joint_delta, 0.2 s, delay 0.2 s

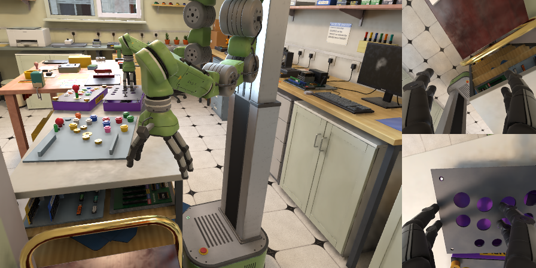R joints 53 1 67 37 132 132 4, 368 -580 74, 0 0 -100, 27 96 0, 109, tips 18 -63 148, 18 62 148, -18 62 148, -18 -63 148. L joints 38 -13 87 40 119 150 -138, 417 461 139, 0 0 -100, 79 -62 0, 126, tips 18 74 147, 18 -74 147, -18 -74 147, -18 74 147. Torso joints 744. Base. Camera 536 1050 494, -33 -85 -41, -94 34 3

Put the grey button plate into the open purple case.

R502504491499506497504485t500526501i500461500m500461500r500540500 B500500500
